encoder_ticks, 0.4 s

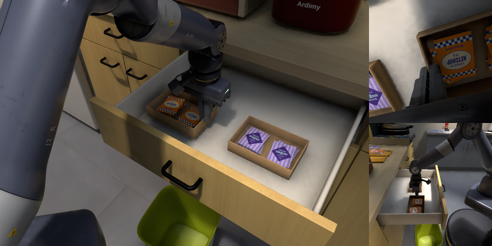R joints -48 53 70 0 56 3, 423 400 49, 0 0 -100, -71 71 0, 2. Torso joints 372. Camera 311 -141 568, 7 71 -70, 99 -15 -5
1505,2652,2848,2047,2688,2078,2,372

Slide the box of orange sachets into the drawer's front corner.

1483,2574,3012,2048,2601,2100,4,372
